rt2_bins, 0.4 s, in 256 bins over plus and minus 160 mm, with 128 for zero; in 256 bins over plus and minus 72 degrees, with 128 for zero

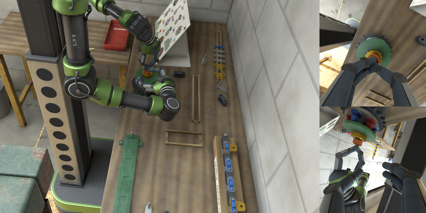R 253 35 1010, -67 70 -23, -60 -70 -39, 43, tips 0 -31 146, 12 30 146, -12 30 147. L 248 138 971, -5 -3 -100, 90 43 -6, 0, tips 0 1 142, 12 0 144, -12 0 144. Base. Camera 335 -987 1894, -1 69 -72, 99 9 8

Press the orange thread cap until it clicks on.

0 128 128 128 128 128 128 167 128 128 128 128 128 128 128 128 128 128 128 131 128 128 128 255 128 130 130 128 126 129 128 126 129 128 128 128
